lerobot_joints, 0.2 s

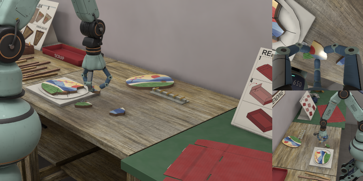R joints -7 24 127 -4 21 93, 362 42 60, 0 -1 -100, 12 -99 1, 40, tips 0 -30 133, 24 13 133, -24 13 133. Torso joints 277. Base. Camera -548 -1307 660, 60 72 -35, 77 -64 1
{"j1.pos": -6.6, "j2.pos": 24.1, "j3.pos": 127.1, "j4.pos": -3.9, "j5.pos": 21.1, "j6.pos": 93.3, "grip.pos": 28, "thumb_x.pos": 0.0, "thumb_y.pos": -30.0, "thumb_z.pos": 133.3, "index_x.pos": 23.8, "index_y.pos": 12.9, "index_z.pos": 133.0, "middle_x.pos": -24.4, "middle_y.pos": 12.8, "middle_z.pos": 133.4, "t1.pos": 276.5, "forward.pos": 0.0, "left.pos": 0.0, "turn_left.pos": 0.0}

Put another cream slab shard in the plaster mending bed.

{"j1.pos": -15.0, "j2.pos": 25.9, "j3.pos": 124.0, "j4.pos": -5.4, "j5.pos": 22.6, "j6.pos": 112.4, "grip.pos": 18, "thumb_x.pos": 0.0, "thumb_y.pos": -23.2, "thumb_z.pos": 130.2, "index_x.pos": 15.7, "index_y.pos": 7.2, "index_z.pos": 128.1, "middle_x.pos": -15.5, "middle_y.pos": 8.0, "middle_z.pos": 128.5, "t1.pos": 276.5, "forward.pos": 0.1, "left.pos": 0.0, "turn_left.pos": 0.0}
